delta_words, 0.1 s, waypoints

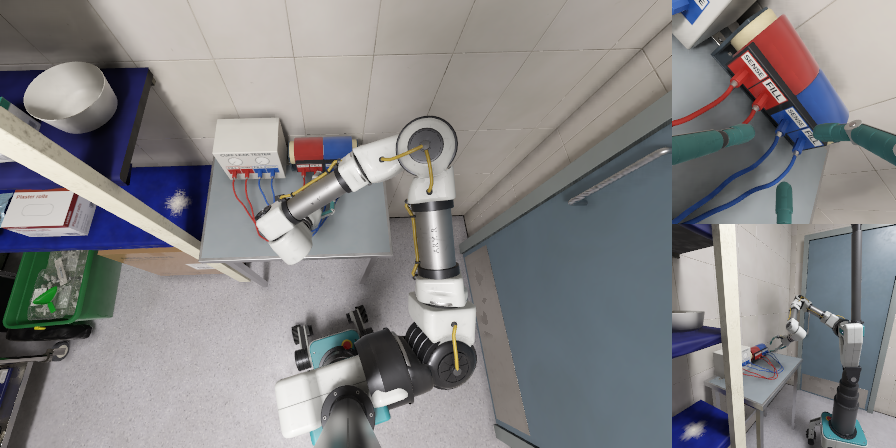R -53 801 434, 18 55 82, 90 -42 9, 59, tips 0 -36 200, 31 18 200, -31 18 200. Base. Camera 945, 0 93 36, 100 0 0

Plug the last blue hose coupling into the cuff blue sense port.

done
